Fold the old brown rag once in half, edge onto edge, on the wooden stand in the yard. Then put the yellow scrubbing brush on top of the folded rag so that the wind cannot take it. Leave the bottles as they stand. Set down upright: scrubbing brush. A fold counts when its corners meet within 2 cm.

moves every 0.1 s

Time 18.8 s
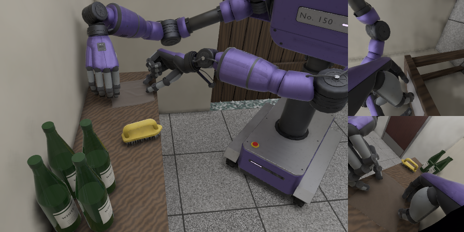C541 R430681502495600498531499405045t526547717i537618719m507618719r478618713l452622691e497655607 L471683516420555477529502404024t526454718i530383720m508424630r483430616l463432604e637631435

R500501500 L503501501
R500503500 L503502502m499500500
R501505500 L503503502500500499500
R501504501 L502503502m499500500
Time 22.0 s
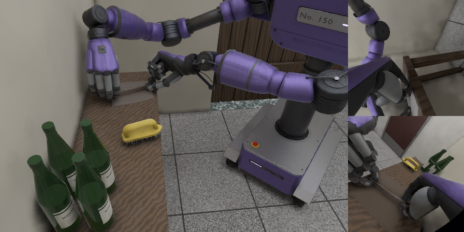C541 R430684502496600497530499405018t528564714i536607718m507610718r478610713l452613691e498657608 L472686516420556478528503404000t527433714i529401716m512424615r483429603l463429593e638632435

Rt500503500i500496500m500497500r500497500l500497500 Li500504500r499499496l500499496
Rt500503500i500496500m500497500r500497500l500497500 Lt500497500i500504500m500498497r499498497l500499497
Rt500503500m500497500r500497500l500497500 Lt501497499i501505499m500498498l500499498
Rt500503499i500497499m500497499r500497500l500497500 Lt501496499i501505499m500498498r500497498l500499499
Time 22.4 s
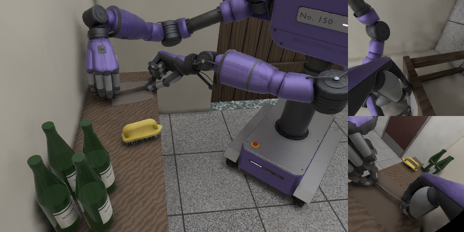C541 R430684502496600497530499405010t528568714i536603718m507606718r478605713l452609691e498657608 L472685516420556478528503404000t527430714i529404716m512422610r482427599l461427589e638632435

Rt500504499i500497499m500497499r500497500l500497500 Lt501496499
Ri500497500m500497500r500497500l500497500 Li501505499
Lt501495499i501506498
hold
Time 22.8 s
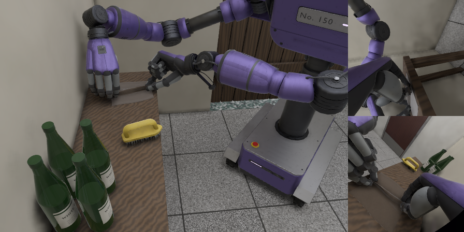C541 R430684502496600497530499405004t528571713i536600717m507603718r478602713l452606691e498657608 L472685516420556478528503404000t527430714i529404717m512422609r483425598l461427589e638632435

Rt500502500i500498500m500498500r500498500l500498500
Ri500498500 Lt501495499
Rt500502500i500497500m500498500r500498500l500498500
Rt500502500m500498500r500498500l500498500
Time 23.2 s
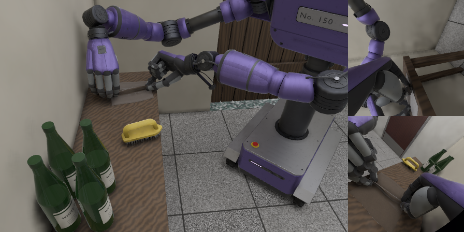C541 R430684502496600497530499405000t528573714i536597717m507601718r478600713l452603691e498657608 L472685516420556478528503404000t527430715i529404717m512422609r483425598l461427589e638632435

Rt500502500i500498500 Li501507498
Rt500503499i500497499m500498499r500498500l500498500 Lt501495498
Rr500498500
Rm500498500 Lt501494498
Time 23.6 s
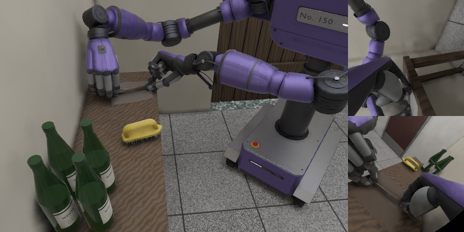C541 R430684502496600497530499405000t528574714i536597717m507599717r478597713l451601691e498657608 L472685516420556478528503404000t527430714i529404717m512422609r483425598l461427589e638632435

R501501501t499499501i500499500m500500501r500501500l500501500
R501499501t499490503i500506501m500505501r500507500l500506500 Li501507498
R500498501t499485504i500509502m500508501r500509500l500509500
R500497501t499486503i500510502m500508501r500508500l500508500
